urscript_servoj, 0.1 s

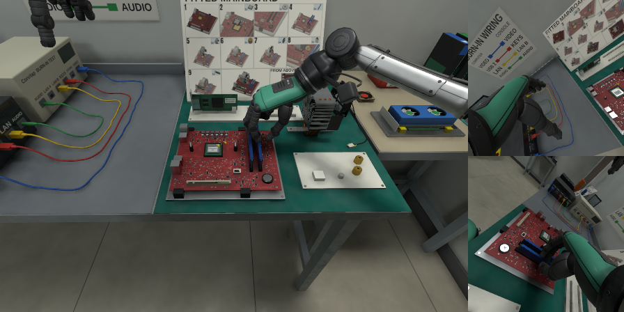R joints 93 38 -78 77 117 -68 -59, 580 -77 66, 1 11 -99, 0 99 11, 10, tips 15 33 124, 23 58 124, 6 58 123, -10 40 66, -21 40 59. L joints 108 52 -59 99 72 -97 40, 567 234 298, 0 0 -100, -100 0 0, 96, tips 15 12 123, 21 -106 124, 4 -106 125, -13 -107 122, -28 -104 102. Torso joints 162. Base. Camera 185 -1 405, 70 -2 -71, -2 -100 1
servoj([1.6163, 0.6705, -1.3569, 1.3438, 2.0339, -1.1835, -1.0235]) # right
rq_move(228) # right
set_thumb([0.015, 0.033, 0.124]) # right
set_index([0.023, 0.058, 0.124]) # right
set_middle([0.006, 0.058, 0.123]) # right
set_ring([-0.010, 0.040, 0.066]) # right
set_little([-0.021, 0.040, 0.059]) # right
servoj([1.8911, 0.9110, -1.0270, 1.7214, 1.2542, -1.7003, 0.6982]) # left
rq_move(0) # left
set_thumb([0.015, 0.012, 0.123]) # left
set_index([0.021, -0.106, 0.124]) # left
set_middle([0.004, -0.106, 0.125]) # left
set_ring([-0.013, -0.107, 0.122]) # left
set_little([-0.028, -0.104, 0.102]) # left
set_torso([0.162])
set_base([0.000, 0.000, 0.0000])

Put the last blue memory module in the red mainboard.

servoj([1.6093, 0.6632, -1.3715, 1.3340, 2.0098, -1.1907, -1.0240]) # right
rq_move(218) # right
set_thumb([0.015, 0.032, 0.124]) # right
set_index([0.023, 0.062, 0.126]) # right
set_middle([0.007, 0.062, 0.125]) # right
set_little([-0.022, 0.039, 0.058]) # right
servoj([1.8980, 0.9000, -1.0283, 1.7058, 1.2516, -1.7031, 0.6926]) # left
set_torso([0.161])
